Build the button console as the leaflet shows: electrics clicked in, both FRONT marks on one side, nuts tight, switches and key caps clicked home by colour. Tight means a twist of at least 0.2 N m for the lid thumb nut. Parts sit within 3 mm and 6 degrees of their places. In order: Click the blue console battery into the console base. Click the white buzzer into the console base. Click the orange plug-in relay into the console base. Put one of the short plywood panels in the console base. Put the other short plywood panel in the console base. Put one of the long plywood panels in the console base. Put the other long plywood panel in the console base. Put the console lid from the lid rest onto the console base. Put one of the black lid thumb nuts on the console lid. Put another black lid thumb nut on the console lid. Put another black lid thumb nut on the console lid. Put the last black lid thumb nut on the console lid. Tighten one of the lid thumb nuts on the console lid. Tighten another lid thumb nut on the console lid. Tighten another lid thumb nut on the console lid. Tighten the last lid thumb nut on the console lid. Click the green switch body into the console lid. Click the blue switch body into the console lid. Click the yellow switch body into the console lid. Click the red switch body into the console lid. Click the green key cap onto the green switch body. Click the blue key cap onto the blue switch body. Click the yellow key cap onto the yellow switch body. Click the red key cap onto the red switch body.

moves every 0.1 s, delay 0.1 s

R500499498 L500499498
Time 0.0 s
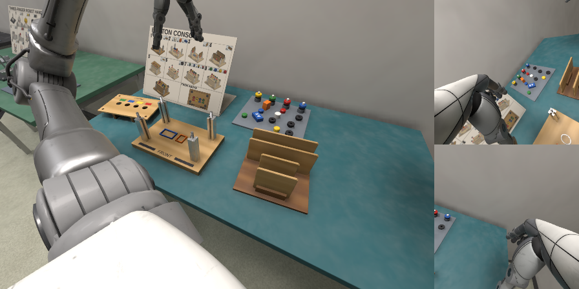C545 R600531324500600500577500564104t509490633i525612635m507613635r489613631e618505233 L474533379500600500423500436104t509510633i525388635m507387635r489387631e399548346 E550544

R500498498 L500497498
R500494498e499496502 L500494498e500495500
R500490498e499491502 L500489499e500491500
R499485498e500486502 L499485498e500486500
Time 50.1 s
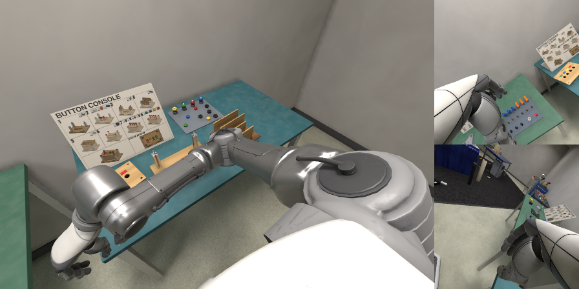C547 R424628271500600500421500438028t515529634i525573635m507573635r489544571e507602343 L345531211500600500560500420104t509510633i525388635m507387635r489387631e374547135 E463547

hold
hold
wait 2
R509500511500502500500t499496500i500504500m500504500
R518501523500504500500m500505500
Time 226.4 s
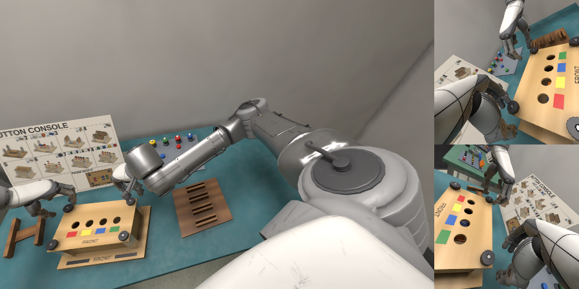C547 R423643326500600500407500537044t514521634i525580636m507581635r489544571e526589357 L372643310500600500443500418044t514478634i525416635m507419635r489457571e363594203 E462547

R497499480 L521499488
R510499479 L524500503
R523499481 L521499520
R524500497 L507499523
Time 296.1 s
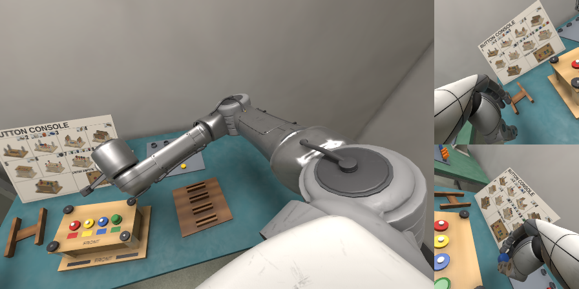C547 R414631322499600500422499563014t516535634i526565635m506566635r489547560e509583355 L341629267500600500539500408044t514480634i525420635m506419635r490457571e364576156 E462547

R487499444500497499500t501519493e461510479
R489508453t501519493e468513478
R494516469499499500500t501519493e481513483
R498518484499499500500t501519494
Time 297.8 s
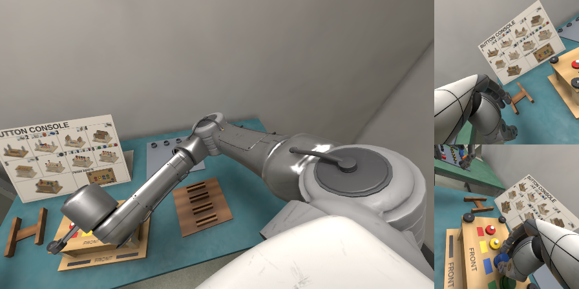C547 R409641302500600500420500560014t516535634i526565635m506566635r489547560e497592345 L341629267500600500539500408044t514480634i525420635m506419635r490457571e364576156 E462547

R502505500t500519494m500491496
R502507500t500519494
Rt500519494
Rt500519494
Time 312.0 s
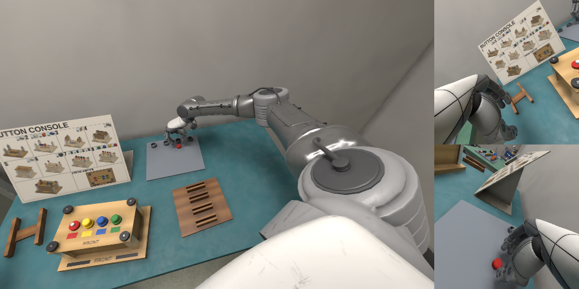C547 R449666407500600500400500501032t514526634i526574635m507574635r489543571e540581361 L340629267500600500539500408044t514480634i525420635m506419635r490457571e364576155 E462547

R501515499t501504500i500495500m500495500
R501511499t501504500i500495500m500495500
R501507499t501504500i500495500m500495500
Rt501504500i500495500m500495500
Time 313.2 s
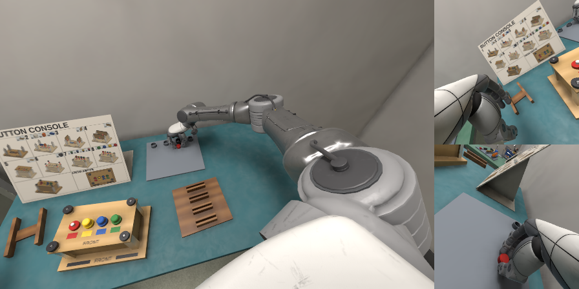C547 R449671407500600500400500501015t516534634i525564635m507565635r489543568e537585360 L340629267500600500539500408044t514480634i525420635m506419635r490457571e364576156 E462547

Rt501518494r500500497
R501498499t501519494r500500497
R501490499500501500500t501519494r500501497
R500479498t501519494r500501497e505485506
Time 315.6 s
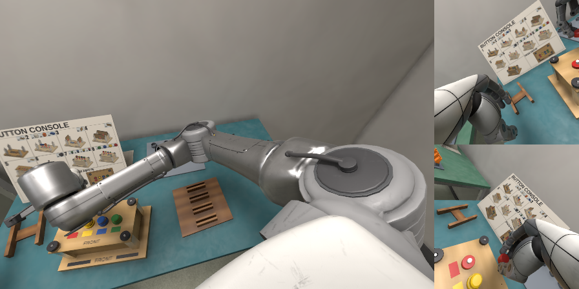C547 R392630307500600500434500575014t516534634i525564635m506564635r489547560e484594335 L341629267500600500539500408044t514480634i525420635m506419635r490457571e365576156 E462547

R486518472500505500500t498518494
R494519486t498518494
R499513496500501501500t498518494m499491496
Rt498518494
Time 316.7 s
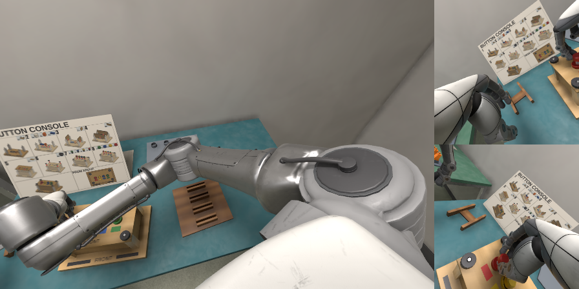C547 R388637299500600500438500579015t516534634i525564635m506564635r489547560e479597327 L341629267500600500539500408044t514480634i525420635m506419635r490457571e365576156 E462547

Rt498518494
Rt497518494
Rt497518494
R502500500t497518494
R502502500t497518494
R502503500499500499500t497518494
R502504500t497518494
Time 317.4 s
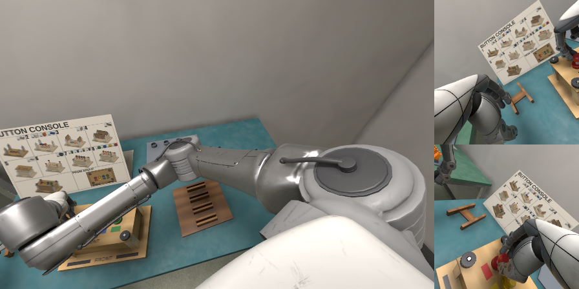C547 R388638299500600500438500579015t516534634i525564635m506564635r489547560e479597327 L341629267500600500539500408044t514480634i525420635m506419635r490457571e365576156 E462547

R501504500500500500500t497518494
R501505499t497518494
R501505499t497518494
R502506500t497518494
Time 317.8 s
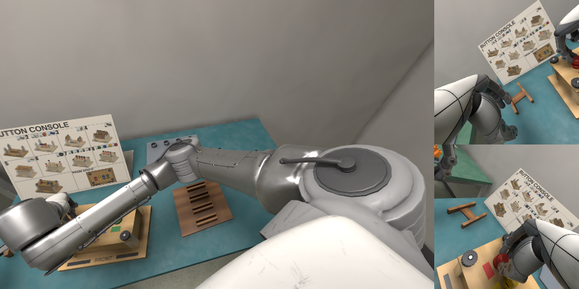C547 R388640299500600500438500579015t516534634i525564635m506565635r489547560e479598326 L341629267500600500539500408044t514480634i525420635m506419635r490457571e365576156 E462547

R502505500t497518494
R502506500t497518494
R502507500t496518494
Rt496518494
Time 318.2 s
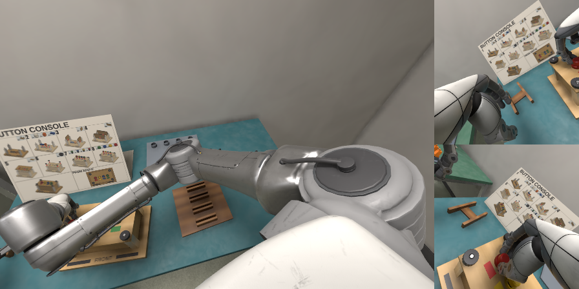C547 R387641299500600500438500579014t516534634i525564635m506564635r489547560e479599326 L341629267500600500539500408044t514480634i525420635m506419635r490457571e364576157 E462547

Rt496518494i499491497
Rt496518494
Rt496518494
Rt498509498i499496499m500496499
Rt500500501i499500500m500499500
R502504500t500499500i499501500m500501500
Ri500501500
Rt500500499i500501500m500502501
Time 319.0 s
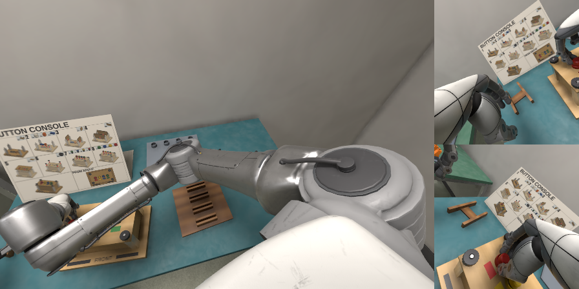C547 R387642299500600500438500579017t515531634i526565635m506564633r489547560e479599326 L341629267500600500539500408044t514480634i525420635m506419635r490457571e364576156 E462547

R503502500i500502500m500503502
R503497500t499496500i500505500m500508502
R503489500t499491500i500511500m500515502r500498505e497493502
R502476500t498489500i500513500m500517501r500497507e494488504
R501463500t498489500i500513500m500513500r500497507e490476509
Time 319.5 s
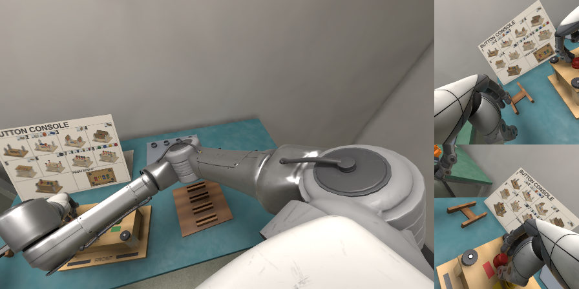C547 R388638299500600500438500579037t514523634i526576635m506578635r490544565e479597327 L341629267500600500539500408044t514480634i525420635m506419635r490457571e365576156 E462547

R501455499t498489500i500511500m500509500r500499506e486458517
R501451499t498489500i500511500m500508500e484443521
R502458500t498490500i500511500m500509500e487445518
R502471500t499494500i500507500r500500501e491462510
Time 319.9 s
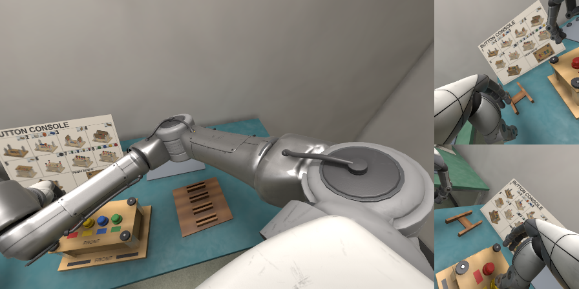C547 R388620299500600500438500579064t512510634i526590636m506590635r489543571e474578335 L341629267500600500539500408044t514480634i525420635m506419635r490457571e365576156 E462547

R501484500t500498500e495480504
R501493500
hold
R502499500
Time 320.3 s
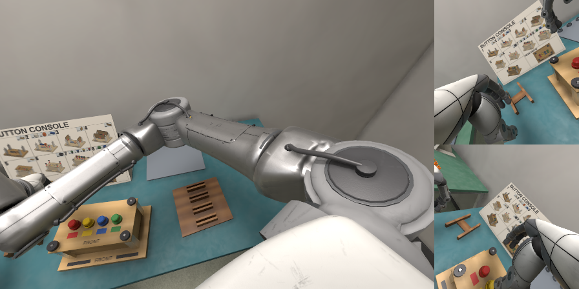C547 R388616299500600500438500579069t512508634i526593636m506593635r490543571e473573336 L341629267500600500539500408044t514480634i525420635m506419635r490457571e365576156 E462547

hold
hold
hold
hold
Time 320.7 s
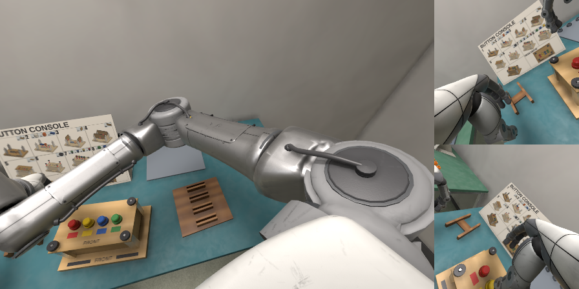C547 R388616299500600500438500579069t512508634i526593636m506593635r490543571e473573336 L341629267500600500539500408044t514480634i525420635m506419635r490457571e365576156 E462547

hold
hold
hold
hold
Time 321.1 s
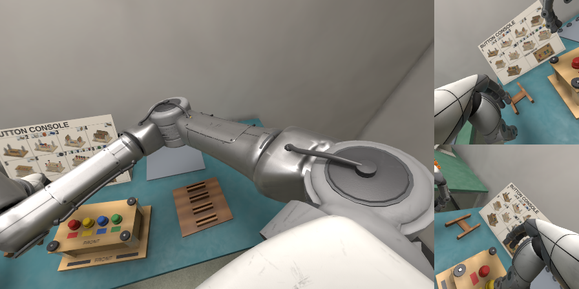C547 R388616299500600500438500579069t512508634i526593636m506593635r490543571e473573336 L341629267500600500539500408044t514480634i525420635m506419635r490457571e365576156 E462547

done
